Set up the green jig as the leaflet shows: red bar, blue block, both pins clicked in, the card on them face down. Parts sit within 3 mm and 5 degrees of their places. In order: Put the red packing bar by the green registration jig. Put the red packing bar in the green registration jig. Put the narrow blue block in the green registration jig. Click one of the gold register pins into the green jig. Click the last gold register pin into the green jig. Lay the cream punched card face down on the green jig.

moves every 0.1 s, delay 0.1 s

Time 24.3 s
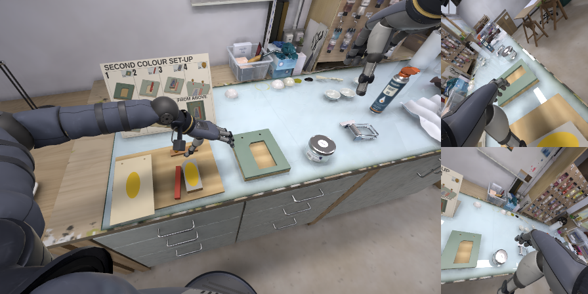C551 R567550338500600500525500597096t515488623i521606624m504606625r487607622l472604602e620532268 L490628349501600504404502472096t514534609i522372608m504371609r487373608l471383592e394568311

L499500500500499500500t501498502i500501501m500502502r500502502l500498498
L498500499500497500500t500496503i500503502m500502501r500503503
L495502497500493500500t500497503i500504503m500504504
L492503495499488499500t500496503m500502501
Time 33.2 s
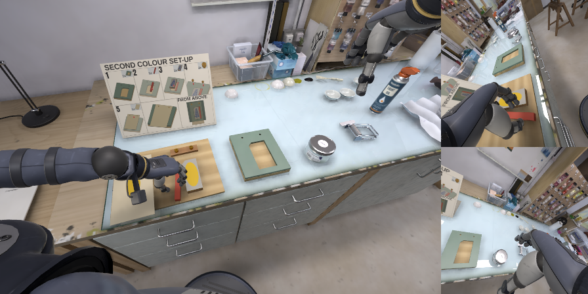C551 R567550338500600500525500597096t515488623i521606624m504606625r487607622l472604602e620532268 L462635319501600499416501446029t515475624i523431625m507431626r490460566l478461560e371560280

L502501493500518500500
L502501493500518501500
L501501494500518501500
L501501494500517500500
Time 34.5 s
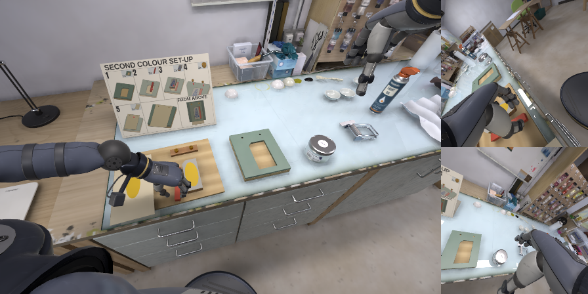C551 R567550338500600500525500597096t515488623i521606624m504606625r487607622l472604602e620532268 L463638315500600500401500488030t515476624i523430625m507431626r490460566l478461560e372562283

L500512500
L500516500
L500518501500500501500
L500516501e504504507
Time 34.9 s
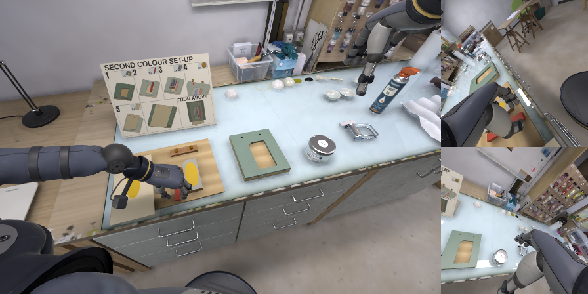C551 R567550338500600500525500597096t515488623i521606624m504606625r487607622l472604602e620532268 L463642315500600500401500488030t515476624i523430625m507431626r490460566l478461560e372564284

L500513500
L498508500
L495506498
L492503499
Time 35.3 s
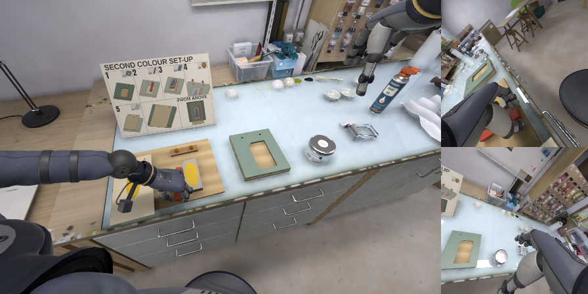C551 R567550338500600500525500597096t515488623i521606624m504606625r487607622l472604602e620532268 L463648315499600500401499488030t515476624i523430625m507431626r490460566l478461560e374565286

L490500499
L491500499m500500499
L492500499
L495500501500502500500
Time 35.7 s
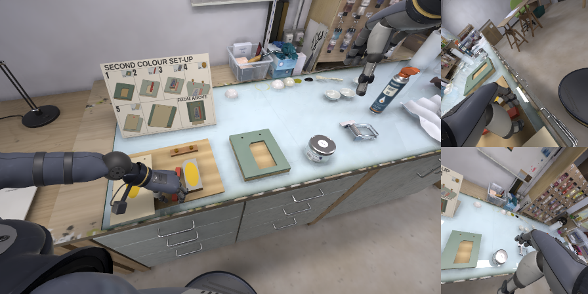C551 R567550338500600500525500597096t515488623i521606624m504606625r487607622l472604602e620532268 L459649314499600500401499488030t515476624i523430625m507431625r490460566l478461560e372563283

L499500504500505500500
L501500508500508500500
L502500510500509500500
L502500509500508500500
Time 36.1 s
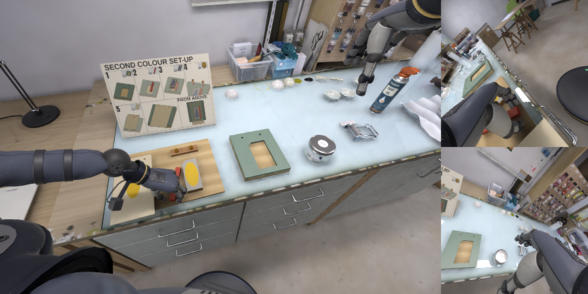C551 R567550338500600500525500597096t515488623i521606624m504606625r487607622l472604602e620532268 L458649317500600500400500497030t515476624i523430625m507431625r490460566l478461560e373565285

L502499506500507500500
L501499503500504500500
L500500501
L500500500500501500500
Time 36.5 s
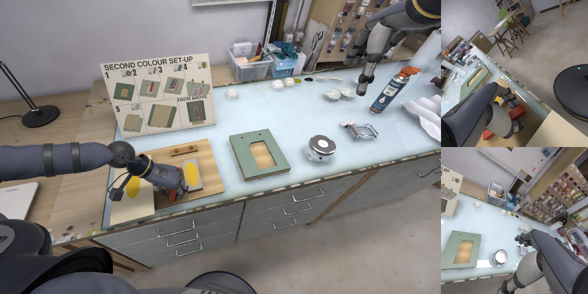C551 R567550338500600500525500597096t515488623i521606624m504606625r487607622l472604602e620532268 L459649319500600500400500505030t515476624i523430625m507431625r490460566l478461560e374566287

L500500500
hold
hold
Lt500495500i500504500m500503500
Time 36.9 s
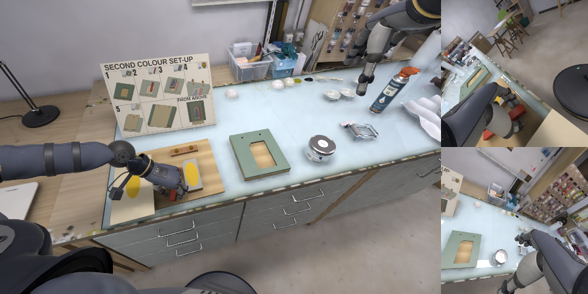C551 R567550338500600500525500597096t515488623i521606624m504606625r487607622l472604602e620532268 L459649319500600500400500506030t515476624i523430625m507431625r490460566l478461560e374566287

Lm500504500
Lt500495500i500505500m500504500
Lt500495500i500505500m500504500
Lt500496500i500505500m500504500
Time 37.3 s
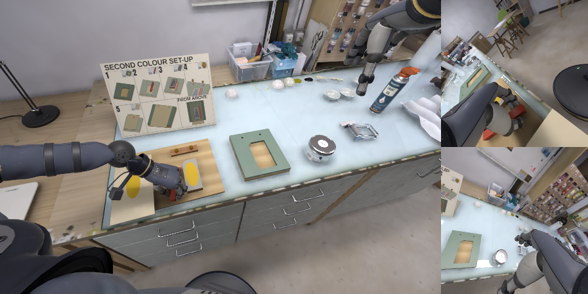C551 R567550338500600500525500597096t515488623i521606624m504606625r487607622l472604602e620532268 L459649319500600500400500506019t515470625i523436625m507436625r490460566l478461560e374566287

Lt500495500i500505500m500504500
Lt499500500i501500500m500504501
Lt500498499i500502499m499500500
Lt501489497i499506498m499503498r500500498l500499499
Lt502480493i498510497m499507496r500500497l501500497
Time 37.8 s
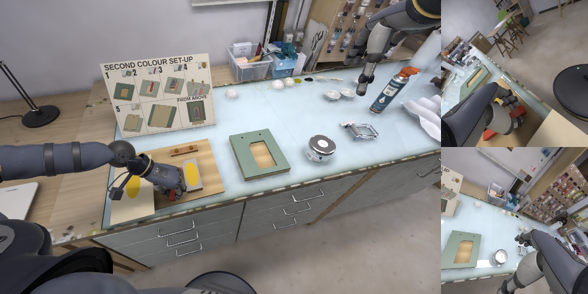C551 R567550338500600500525500597096t515488623i521606624m504606625r487607622l472604602e620532268 L459649319500600500400500506015t515469625i524438625m506438625r490460566l478461559e374566287

Lt502476491i498512496m500510495r500500497l501499497
L500498500r500500497
L499494500r500500497l501500498
L498489500i498512496r500500497l500500498
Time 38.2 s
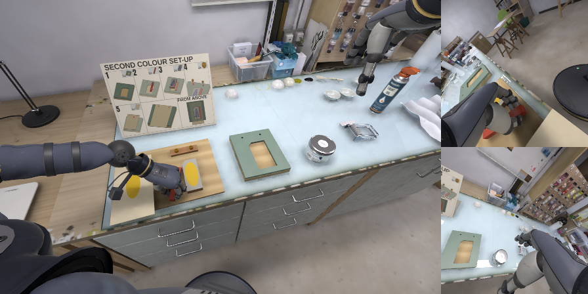C551 R567550338500600500525500597096t515488623i521606624m504606625r487607622l472604602e620532268 L458648319500600500400500506013t515466624i524438625m507438625r490460562l479460556e374565287

L498485500r500500497l500500498
L499480500
L500477500t503479492r500499497l500499498
L500479500
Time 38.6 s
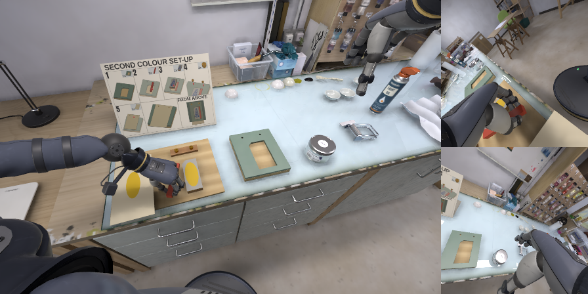C551 R567550338500600500525500597096t515488623i521606624m504606625r487607622l472604602e620532268 L458641319500600500400500506013t515466624i524439625m507438625r490460559l479460554e373563285

L500484500
L500490499r500499498l500499498
L500495500
hold
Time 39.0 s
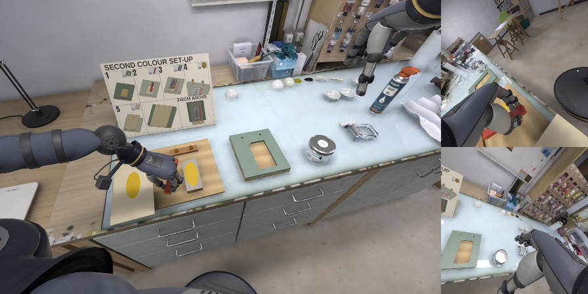C551 R567550338500600500525500597096t515488623i521606624m504606625r487607622l472604602e620532268 L458635319500600500400500506013t515467624i524439625m507439625r490459556l478459551e372560283

L500499500r499498499
hold
hold
L504500501500497500500
L509500502500493500500
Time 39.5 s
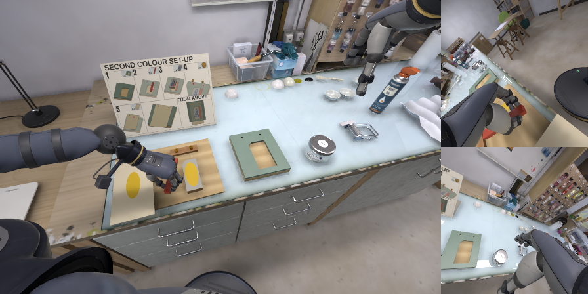C551 R567550338500600500525500597096t515488623i521606624m504606625r487607622l472604602e620532268 L459635320500600500400500504013t515467624i524439625m507439625r490457556l478458551e372561283

L514500502500490499500
L518499503500488499500
L521499504500485498500
L524498505501484498500
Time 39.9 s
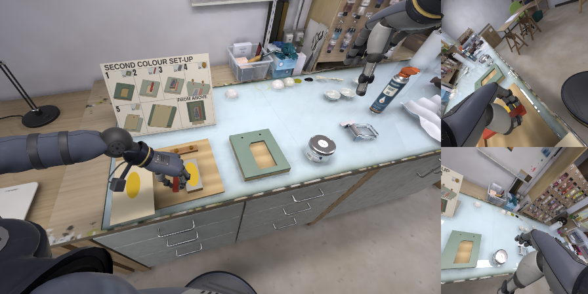C551 R567550338500600500525500597096t515488623i521606624m504606625r487607622l472604602e620532268 L466634321501600500401501485013t515467624i524439625m507439625r490457556l478458551e374563286

L525497504501483498500
L525497504501483497500
L524497505501484496500
L524496504502484496500e511512513
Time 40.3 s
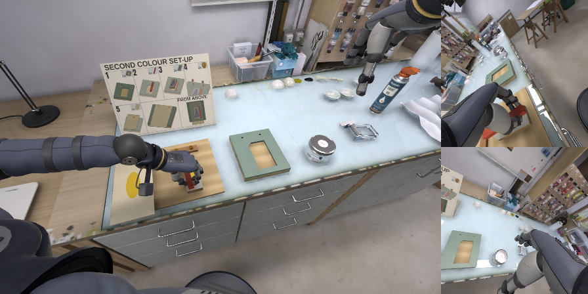C551 R567550338500600500525500597096t515488623i521606624m504606625r487607622l472604602e620532268 L477633323505600502408506461013t515467624i524439625m507439625r490457556l478458551e378568292

L525496504503485496500
L525496505503486495500
L524497504504486495500
L524497504505487494500
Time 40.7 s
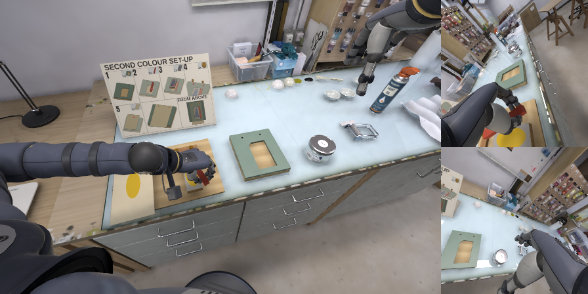C551 R567550338500600500525500597096t515488623i521606624m504606625r487607622l472604602e620532268 L488632325511599508419514442013t515467624i524439625m507439625r490457556l478458551e384576297

L524497504505488494500
L524497504506488493500
L524498504507489493500
L524499503508491493500
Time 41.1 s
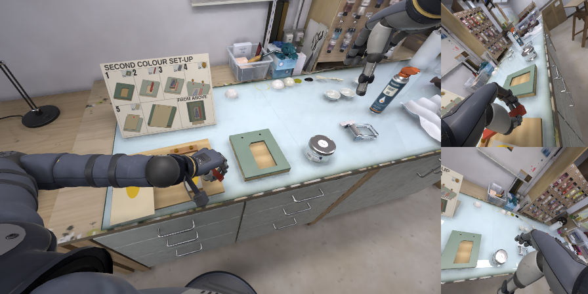C551 R567550338500600500525500597096t515488623i521606624m504606625r487607622l472604602e620532268 L500631328519596519433527431013t515467624i524439625m507439625r490457556l478458551e393589300

L525499503509491493500e523529502
L524500503510492492500e524528499
L524501503511493492500
L524503503512494492500
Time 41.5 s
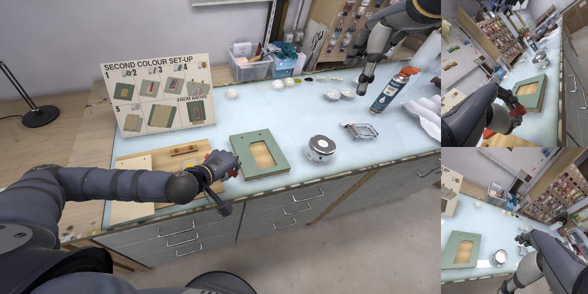C551 R567550338500600500525500597096t515488623i521606624m504606625r487607622l472604602e620532268 L509630330526591533444542428013t515467624i524438625m507439625r490457556l478458551e400598300

L524504503513494491500
L524505503514495491500
L524506503514496491500
L524507503515497491500e523521487
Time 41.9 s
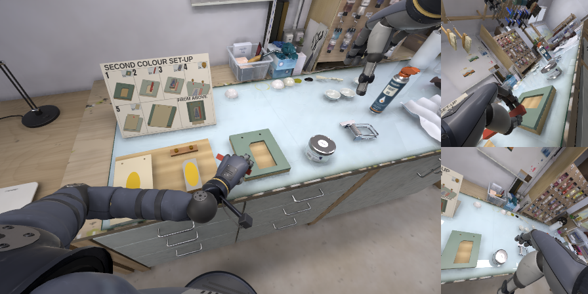C551 R567550338500600500525500597096t515488623i521606624m504606625r487607622l472604602e620532268 L522632332534576555459565436013t515467624i524438625m507439625r490457556l478458551e414614294

L524509503516497491500e524519488
L524510503516497490500e526518489
L524510503516498490500
L523510503516498491500
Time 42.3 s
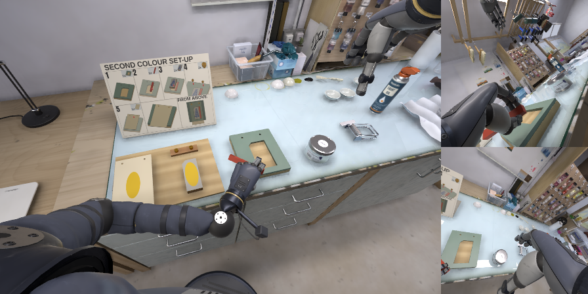C551 R567550338500600500525500597096t515488623i521606624m504606625r487607622l472604602e620532268 L533635335541555572472583452013t515467624i524438625m507439625r490457556l478458551e425622289

L520510502514498493500
L517509502512499494500
L512506502509500495500
L508504501506500497500
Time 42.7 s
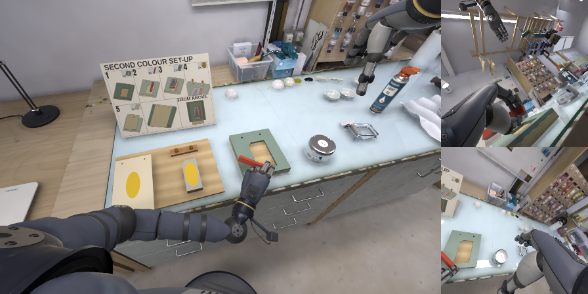C551 R567550338500600500525500597096t515488623i521606624m504606625r487607622l472604602e620532268 L541639336545537582481593468013t515467624i524438625m507439625r490457556l478458551e436625287

hold
hold
L500499500
hold
L500500500
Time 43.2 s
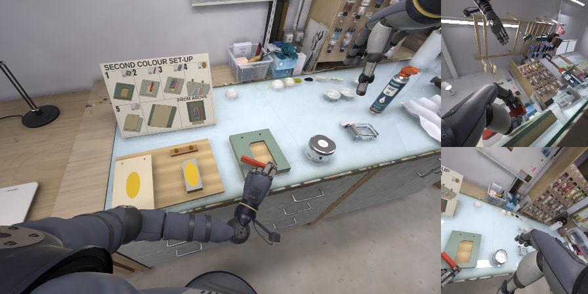C551 R567550338500600500525500597096t515488623i521606624m504606625r487607622l472604602e620532268 L542639336545535583482594470013t515467624i524438625m507439625r490457556l478458551e437625287

L500503500
L500505500
L500508500
L500510500
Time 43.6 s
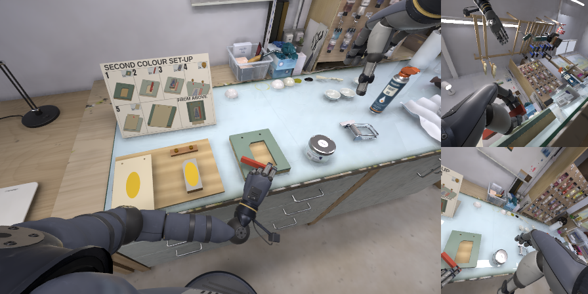C551 R567550338500600500525500597096t515488623i521606624m504606625r487607622l472604602e620532268 L542641336545535583482594470013t515467624i524438625m507439625r490457556l478458551e438625287

L500509500500500499500
L499507500
L500504500
L500503500t502484495i498510497m499508497
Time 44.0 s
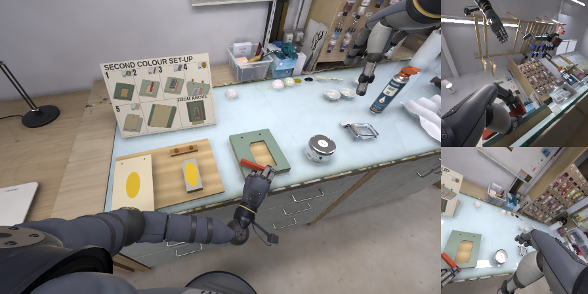C551 R567550338500600500525500597096t515488623i521606624m504606625r487607622l472604602e620532268 L542644336545534583483594470013t515467624i524438625m507439625r490457556l478458551e439626286

Lt501495499i499503499m500503499
Lt500501500i500499500m500499500
Lt500502500i500498500m500498500
Lt500502500i500497500m500497500
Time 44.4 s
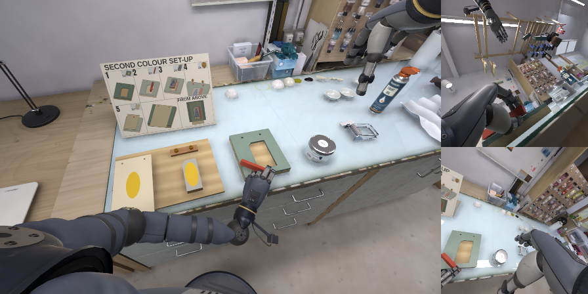C551 R567550338500600500525500597096t515488623i521606624m504606625r487607622l472604602e620532268 L542645336545534583483594470016t515469625i523437626m507438625r490457556l478458551e439626286

Lt500503500i500496500m500496500
Lt500509500i500492500m500492500r500502504l500501504
Lm500493500l500501503
Li500495500r500502507l501502506
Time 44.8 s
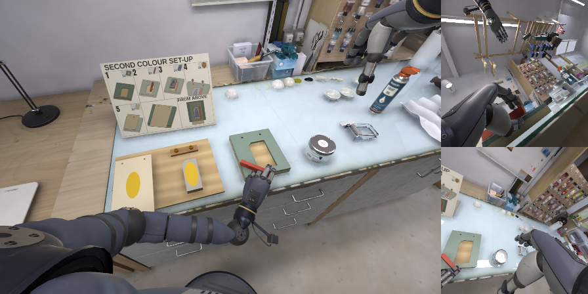C551 R567550338500600500525500597096t515488623i521606624m504606625r487607622l472604602e620532268 L542645336545534583483594470032t515477625i523430626m506430625r490459559l478459554e439626286

Lr500500504l501501503
Lr500500504l500500503
Ll500500502
Lr500500502
Lr500500502
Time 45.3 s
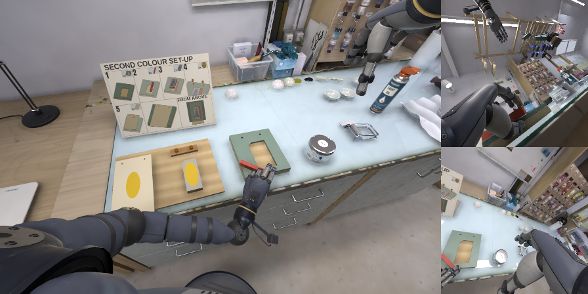C551 R567550338500600500525500597096t515488623i521606624m504606625r487607622l472604602e620532268 L542645336545534583483594470036t515479624i523428626m507428625r490459565l478461558e439626286

Ll501500501
Lr500501501
hold
L500500499i500501500
L499499497
L498499495
L496497494499500501500
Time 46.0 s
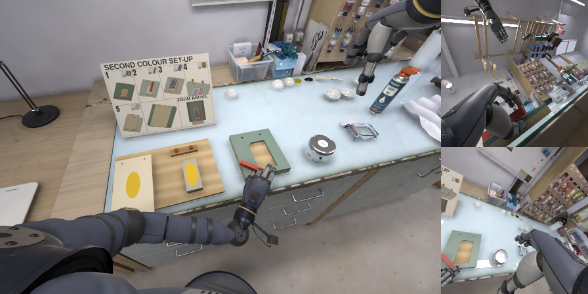C551 R567550338500600500525500597096t515488623i521606624m504606625r487607622l472604602e620532268 L541645335545534583483594470035t515479624i523428626m507428625r490460566l479461559e439626286

L495494493497500502500
L497490495492500504500
L498486497488499506500t500497500i500502500m500502500e489497501
L498484500486499508500t500494499i500503499
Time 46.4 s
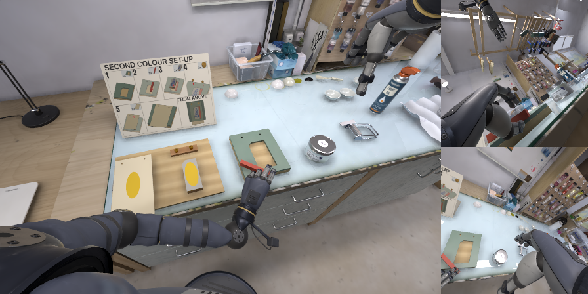C551 R567550338500600500525500597096t515488623i521606624m504606625r487607622l472604602e620532268 L540641333542546578478589460034t515478624i523429626m507429625r490460566l479461559e434626285

L498485503484500509500t500498500i500502500
L497488506484500508500t500494499i500503500m500502500r500500499
L495491507484500508500t500501500i500499500m500499500r500499500
L494493508484500509500i500499500m500500501r500500501e499492514
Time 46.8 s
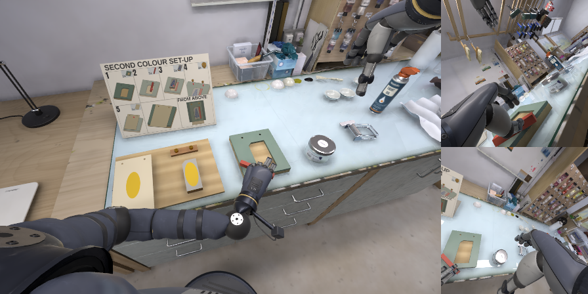C551 R567550338500600500525500597096t515488623i521606624m504606625r487607622l472604602e620533268 L538637334534569564467573439026t515473624i523432625m506431625r490460566l479461559e432624287

L494494508484500509500r500500501e502490518
L495495509484499509500m500501500e504490518
L495496509484499509500e506490517
L496496508484500508500e508490517
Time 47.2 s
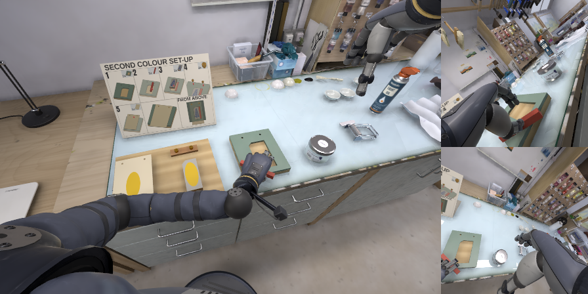C551 R567550338500600500525500597096t515488623i521606624m504606625r487607622l472604602e620533268 L535635338523586545459551424030t515475624i523430625m506431625r490460566l479461559e433620295

L497497507484500508500e509489517
L497499507484500509500
L498500508483499509500
L498501508483499509500
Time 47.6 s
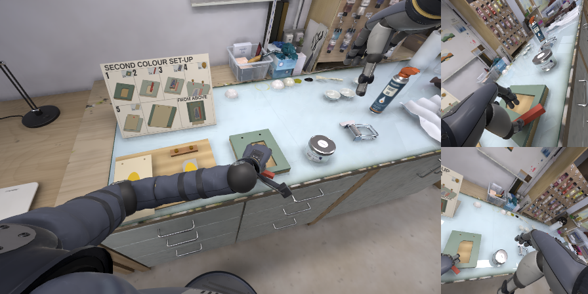C551 R567550338500600500525500597096t515488623i521606624m504606625r487607622l472604602e620533268 L533635340511597522455525414030t515475624i523430625m506431625r490460566l479461559e438615302

L498500508484500508500
L499501506487500507500
L499503504491500505500
L499503502495500503500
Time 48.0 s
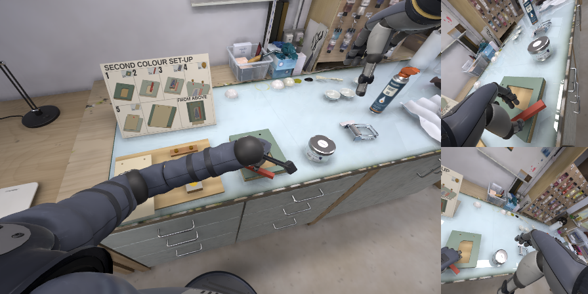C551 R567550338500600500525500597096t515488623i521606624m504606625r487607622l472604602e620533268 L532636342502600503453504412030t515475624i523430625m506431625r490460566l479461559e443612306

L499502501
L500502501
hold
hold
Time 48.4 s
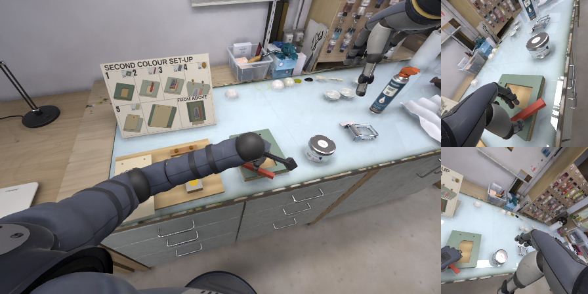C551 R567550338500600500525500597096t515488623i521606624m504606625r487607622l472604602e620533268 L532637342500600501453500412030t515475624i523430625m506431625r490460566l479461559e444611307

hold
L500502500
L499505500499500500500
L499509500499499500500
L500511501
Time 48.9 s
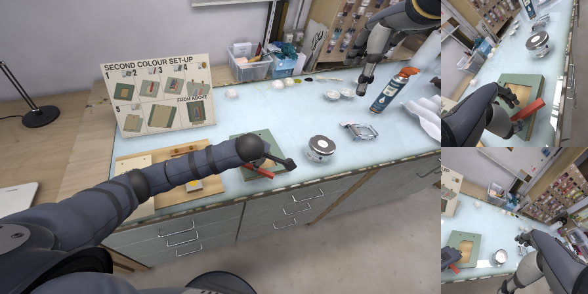C551 R567550338500600500525500597096t515488623i521606624m504606625r487607622l472604602e620533268 L532639343500600500454500411030t515475624i523430625m506431625r490460566l479461559e444612306

L500510500
L500509500
L500506500
L500503500
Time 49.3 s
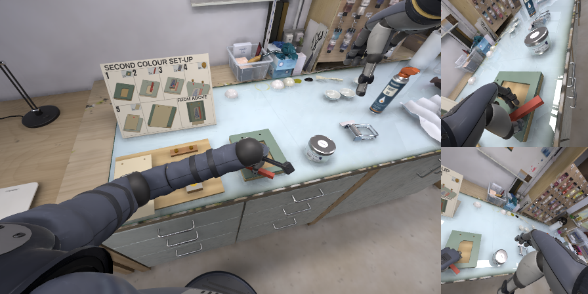C551 R567550338500600500525500597096t515488623i521606624m504606625r487607622l472604602e620533268 L532643343500600500454500411030t515475624i523430625m506431625r490460566l479461559e443613305

L500501500
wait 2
Lt500496500i500505500m500505500
hold
Li500505500m500505500
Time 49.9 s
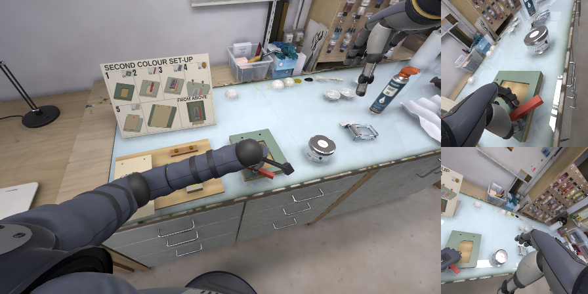C551 R567550338500600500525500597096t515488623i521606624m504606625r487607622l472604602e620533268 L532643343500600500454500411025t515474624i523433625m506433625r490460566l479461559e443613305

Lt500497500i500505500m500505500
Lt500497500i500505500m500505500
Lt500497500i500505500m500505500
Lt500497500i500505500m500505500
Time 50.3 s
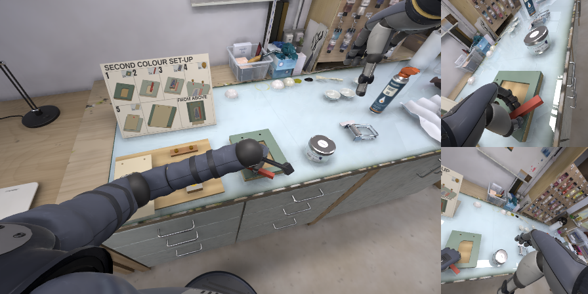C551 R567550338500600500525500597096t515488623i521606624m504606625r487607622l472604602e620533268 L532643343500600500454500411016t515470624i524438625m506439625r490460566l479461559e443613305

Lt500499500i500505500m500505500
Lt500497499i500502499m500502499
Lt501488497i499505498m499505497r500500498l500500498
Lt502479493i498508496m499508495r500500497
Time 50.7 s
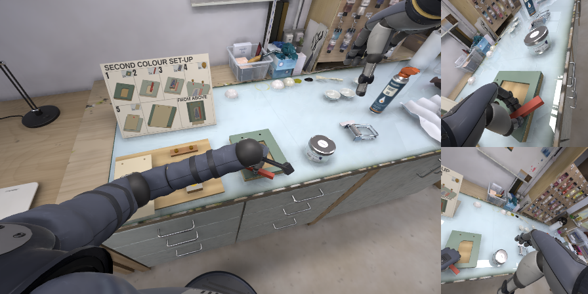C551 R567550338500600500525500597096t515488623i521606624m504606625r487607622l472604602e620533268 L532643343500600500454500411013t515470624i524442626m507443626r490460566l479461559e443613305

Lt502477492i498510496m499510495r500500497l501500497
L500498500t502477492i498511496m499510495r500500497
L500493500t502478492r500500497l501499498
L500487500r500500497l500500498e500495506
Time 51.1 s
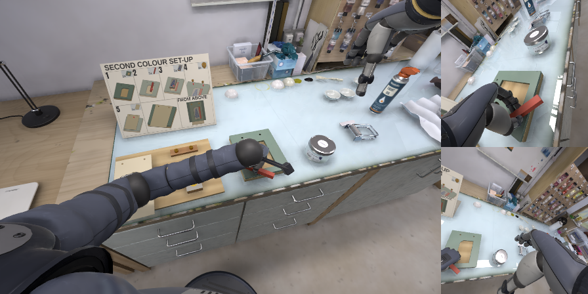C551 R567550338500600500525500597096t515488623i521606624m504606625r487607622l472604602e620533268 L532643343500600500454500411010t515468624i523442625m506443625r490460563l479460556e443613305

L500483499r500500497l500500498e501493508
L500484499
L500489500r500499497l500499498
L500495500
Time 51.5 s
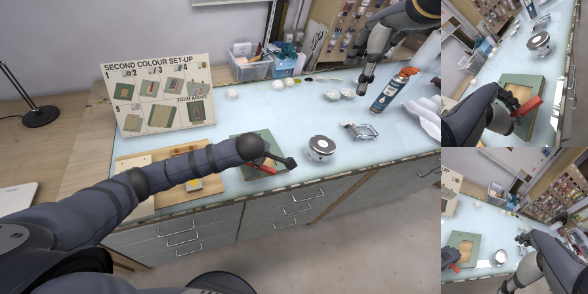C551 R567550338500600500525500597096t515488623i521606624m504606625r487607622l472604602e620532268 L532637343500600500454500411010t515468624i523442625m505443625r490460560l479460554e444611307

hold
Lr500499498l500499498
hold
hold
L501499502500503500500t501479492r499498499
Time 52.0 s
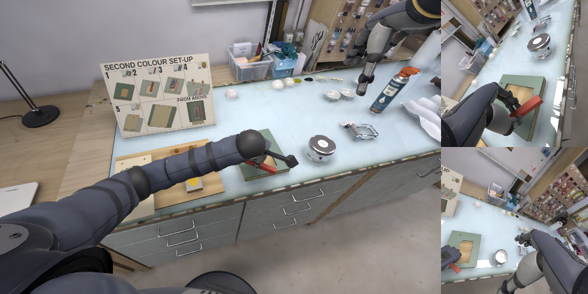C551 R567550338500600500525500597096t515488623i521606624m504606625r487607622l472604602e620532268 L532635343500600500454500411010t515468624i523442625m505443625r490459556l478458551e444610308

L503498503500506500500
L506496506501510501500
L509495509501514501500
L511496511501517501500
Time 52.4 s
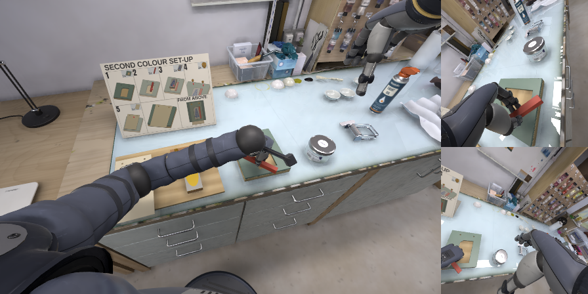C551 R567550338500600500525500597096t515488623i521606624m504606625r487607622l472604602e620532268 L534634345499600501444500417010t515468624i523442625m505443625r490457556l478458551e444609309

L511497512501518500500
L510498512501518500500
L509498513501518501500
L510498514501518501500
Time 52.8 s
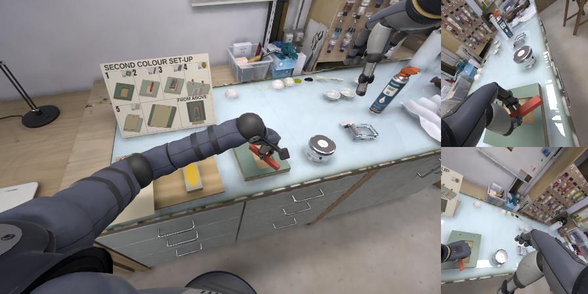C551 R567550338500600500525500597096t515488623i521606624m504606625r487607622l472604602e620532268 L539633351497600503421500439010t515468624i523442625m505443625r490457556l478458551e446603315

L510499515501518500500
L509499517502518500500
L509499517502518500500
L508501516502517500500
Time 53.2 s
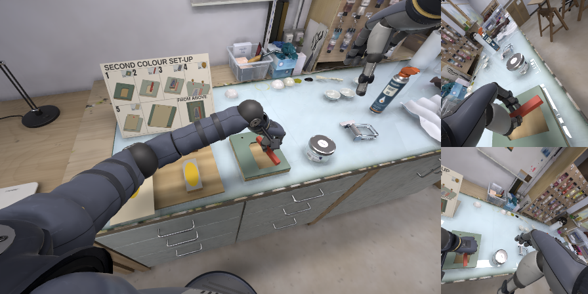C551 R567550338500600500525500597096t515488623i521606624m504606625r487607622l472604602e620532268 L544633358498600505407500463010t515468624i523442625m505443625r490457556l478458551e449597318

L507503515501515500500
L505505511501511499500
L503506507501506499500
L501506503501503500500
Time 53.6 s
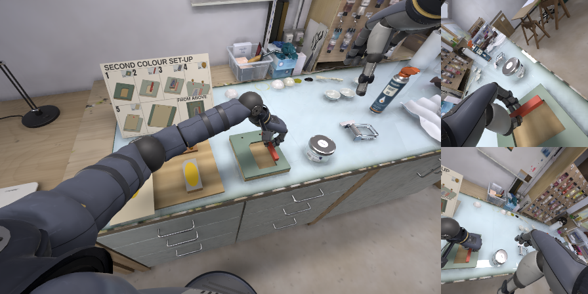C551 R567550338500600500525500597096t515488623i521606624m504606625r487607622l472604602e620532268 L546635363499600507402501478010t515468624i523442625m505443625r490457556l478458551e453595320

L500504501
hold
hold
hold
L500504500
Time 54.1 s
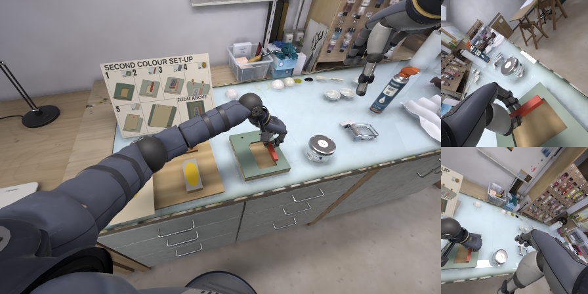C551 R567550338500600500525500597096t515488623i521606624m504606625r487607622l472604602e620532268 L546636364499600508402501480010t515468624i523442625m505443625r490457556l478458551e454595319

L500508500
L500511499500499500500
L500512499
L500512499
